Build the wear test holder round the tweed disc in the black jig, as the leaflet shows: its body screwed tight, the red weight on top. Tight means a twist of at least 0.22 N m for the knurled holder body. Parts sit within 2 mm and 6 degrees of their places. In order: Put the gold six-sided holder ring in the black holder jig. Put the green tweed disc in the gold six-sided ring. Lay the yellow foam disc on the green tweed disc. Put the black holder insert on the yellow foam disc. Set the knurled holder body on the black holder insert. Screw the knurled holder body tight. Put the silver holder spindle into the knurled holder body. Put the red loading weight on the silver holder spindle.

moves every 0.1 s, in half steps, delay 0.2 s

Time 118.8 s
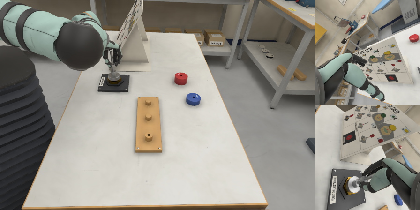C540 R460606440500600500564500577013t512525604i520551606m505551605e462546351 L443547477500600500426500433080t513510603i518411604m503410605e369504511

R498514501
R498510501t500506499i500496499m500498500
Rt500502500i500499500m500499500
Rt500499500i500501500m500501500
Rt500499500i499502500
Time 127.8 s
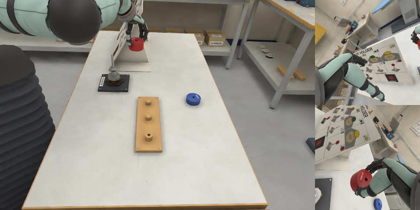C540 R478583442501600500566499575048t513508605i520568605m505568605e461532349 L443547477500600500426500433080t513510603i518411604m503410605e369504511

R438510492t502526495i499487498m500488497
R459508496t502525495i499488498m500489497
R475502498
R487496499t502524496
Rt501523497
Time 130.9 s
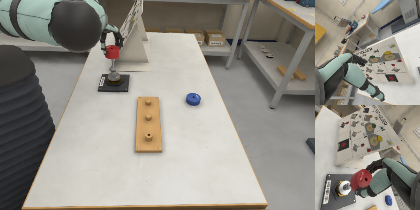C540 R461591440501600499564500577048t513508605i520568605m505568605e462536350 L443547477500600500426500433080t513510603i518411604m503410605e369504511

Rt501524496i499488498m500489497
Rt501523496
R498502501t501522497i498489499m500490498
R496512502
R496522502t501521497
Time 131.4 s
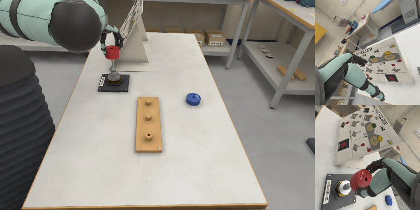C540 R460591440502600499564500577048t513508605i520568605m505568605e462536350 L443547477500600500426500433080t513510603i518411604m503410605e369504511

R498528501499500498500
R496528502t501522497
R496522500t501523496i499488498m500489497
R495516498t501524496
R494510496
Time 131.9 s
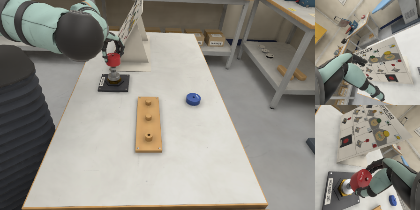C540 R461600441502600499564500577048t513508605i520568605m505569605e462542352 L443547477500600500426500433080t513510603i518411604m503410605e369504511

R494502496
R495498498
R497496499
R498500501t501520497i499490499m500491498
Rt500509500i499496500m500496500
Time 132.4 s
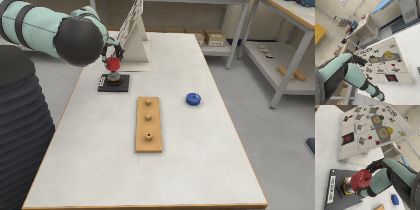C540 R460603440502600499564500577048t513508605i520568605m505569605e462544351 L443547477500600500426500433080t513510603i518411604m503410605e369504511

Rt500499500i500501500m500501500
Ri500501500m500501500
Rt500499500i500502500m500502500
Rt500498500i500502500m500502500
Rt500496500i500505500m500505500
Rt500494500i500508500m500507500
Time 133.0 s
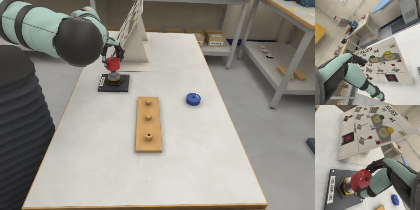C540 R460603440502600499564500577053t513505605i520571605m505571605e462544351 L443547477500600500426500433080t513510603i518411604m503410605e369504511

Rt500496500
Ri500504500m500504500
hold
hold
R496482500
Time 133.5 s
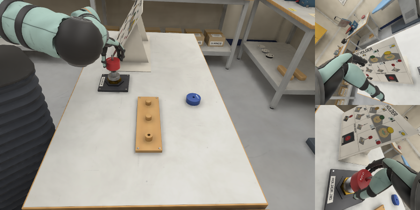C540 R460603440502600499564500577065t513500605i520578605m505578605e462544351 L443547477500600500426500433080t513510603i518411604m503410605e369504511

R496464500
R498444501
R497428499
R501422487
R510426472
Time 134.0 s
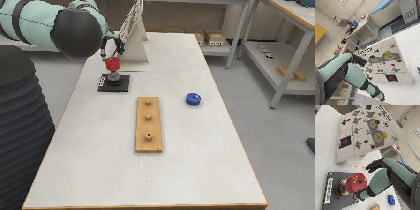C540 R460592440502600499564499577066t513500605i520578605m505578605e462538350 L443547477500600500426500433080t513510603i518411604m503410605e369504511

R521444443
R530464419
R533472414
R528476423
R520482446
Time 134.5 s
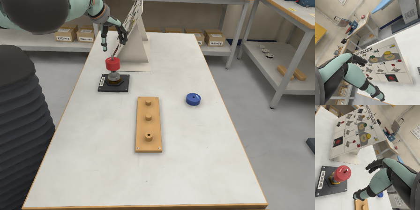C540 R467579423502600499564499577066t513500605i520578605m505578605e449518333 L443547477500600500426500433080t513510603i518411604m503410605e369504511

R514490466
R506494484
R500496496
hold
hold
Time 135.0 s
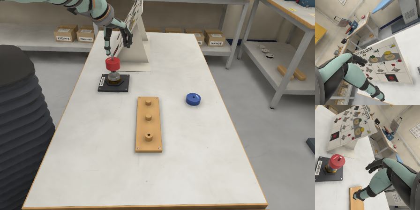C540 R471577415502600499564499577066t513500605i520578605m505578605e441510328 L443547477500600500426500433080t513510603i518411604m503410605e369504511

hold
hold
hold
hold
hold
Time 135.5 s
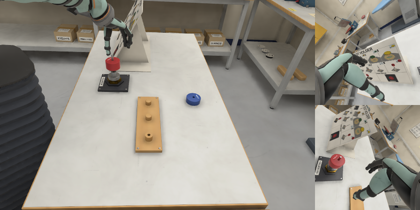C540 R471577415502600499564500577066t513500605i520578605m505578605e441510328 L443547477500600500426500433080t513510603i518411604m503410605e369504511

hold
hold
hold
hold
hold
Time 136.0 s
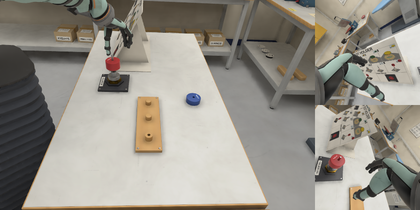C540 R471577415502600499564500577066t513500605i520578605m505578605e441510328 L443547477500600500426500433080t513510603i518411604m503410605e369504511

done
